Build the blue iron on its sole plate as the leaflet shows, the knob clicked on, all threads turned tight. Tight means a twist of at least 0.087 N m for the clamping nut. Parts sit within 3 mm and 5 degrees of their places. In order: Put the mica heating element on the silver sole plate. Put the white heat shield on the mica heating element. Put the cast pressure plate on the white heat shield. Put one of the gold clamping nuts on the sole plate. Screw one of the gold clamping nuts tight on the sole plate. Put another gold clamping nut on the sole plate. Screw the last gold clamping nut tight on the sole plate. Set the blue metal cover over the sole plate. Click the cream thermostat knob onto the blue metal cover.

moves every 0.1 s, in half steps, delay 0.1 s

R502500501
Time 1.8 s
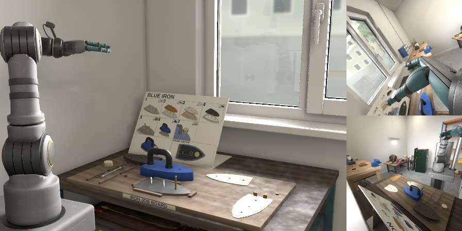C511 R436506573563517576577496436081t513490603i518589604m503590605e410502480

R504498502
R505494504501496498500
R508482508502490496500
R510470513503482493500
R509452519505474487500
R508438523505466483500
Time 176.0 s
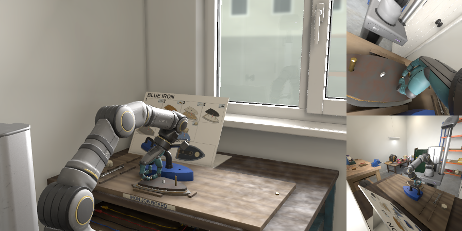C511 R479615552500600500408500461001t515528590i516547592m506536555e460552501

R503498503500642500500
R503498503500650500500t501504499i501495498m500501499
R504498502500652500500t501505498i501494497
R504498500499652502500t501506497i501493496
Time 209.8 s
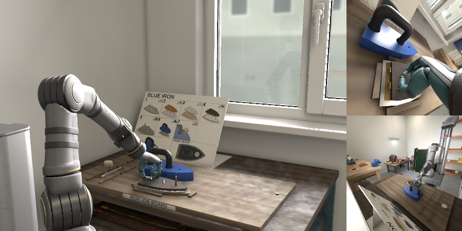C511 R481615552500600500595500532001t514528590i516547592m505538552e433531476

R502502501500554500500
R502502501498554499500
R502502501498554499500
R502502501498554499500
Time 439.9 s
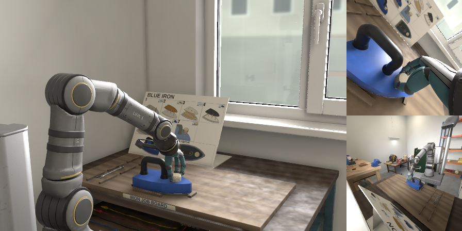C511 R500607541501600502552498586022t514520604i519553604m504556604e444528462

hold
hold
hold
R502500501500500500500
hold
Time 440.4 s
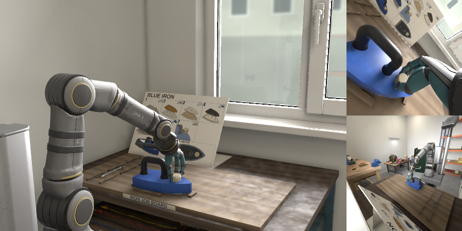C511 R500607541501600502552498585022t514520604i519553605m504556604e444528461

hold
hold
R502500501
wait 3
Rt504542479i498475488m500486494
Rt501520494i499488496m500493498
Rt500499500i501500500m501500500
Ri501501500m501501500
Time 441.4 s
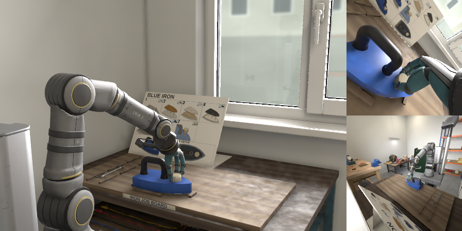C511 R500606541501600502552498585024t514519604i519554605m504557605e443528461

Rt500499500i500501500m500502500
Rt500499500i500502500m500502500
Rt500498500i500503500m500504500
Rt499492500i499510500m500509500
Rt499492500i499512500m499510500
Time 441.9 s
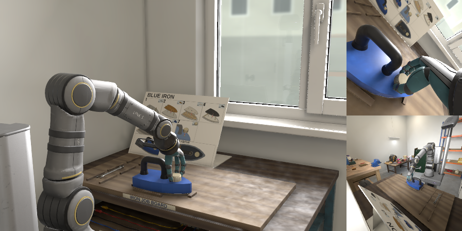C511 R500607541501600502552498585031t514516604i519558605m504561605e443528461

Rt499495500i499509500m499506500
hold
hold
hold
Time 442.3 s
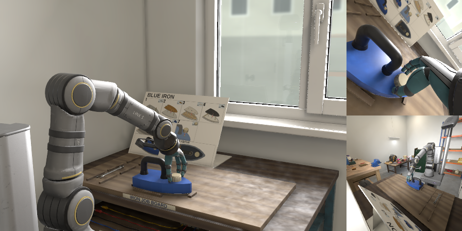C511 R500607541501600501552498585046t513510604i518568605m503568605e443528461

Rt500501500
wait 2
R500496500
R502486496
R502454479508498497500
R506422461515498491500
R507400438523500486500
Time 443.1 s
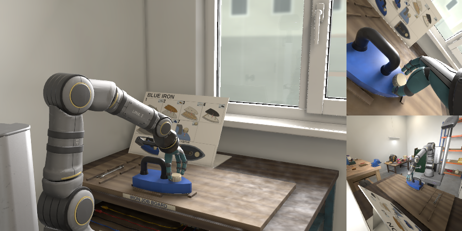C511 R501602538502600504551495586046t513510604i518568605m503568605e442528457

R509396423529500482500
R509410423529500482500
R506428433526500485500
R505454457517500490500
